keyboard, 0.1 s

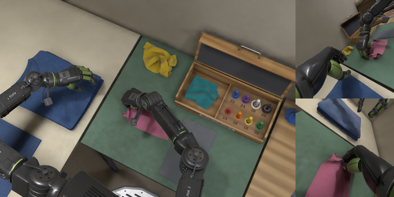R -135 1515 523, 1 100 0, -84 1 55, 0, tips 17 45 122, 21 60 125, 4 49 125, -12 49 122, -27 52 109. L -309 1389 576, 45 89 2, -81 42 -41, 36, tips 15 -21 124, 21 -72 126, 4 -72 125, -12 -73 121, -28 -75 109. Base. Camera 2371, -4 94 35, 100 4 0

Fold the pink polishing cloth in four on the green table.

R> d1 r5
